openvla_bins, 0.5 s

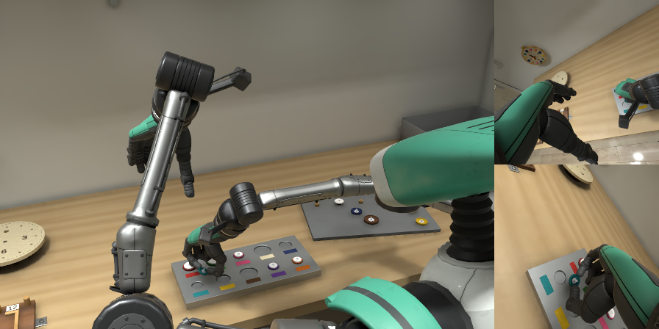R -89 231 1125, 3 90 43, -81 -23 54, 7, tips 17 31 106, 18 62 107, 6 44 68, -10 41 60, -21 41 54. L -123 19 866, 3 90 44, 57 35 -75, 96, tips 15 12 123, 21 -106 124, 4 -106 125, -13 -107 122, -28 -104 102. Base. Camera 1578, -3 -90 -44

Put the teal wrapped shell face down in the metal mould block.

118 139 124 128 128 128 11 128 129 128 128 128 128 128 128 127 128 128 128 128 128 128 128 128 128 128 128 128 255 128 128 128 128 128 128 128 128 128 128 128 128 128 128 128 128 128 128
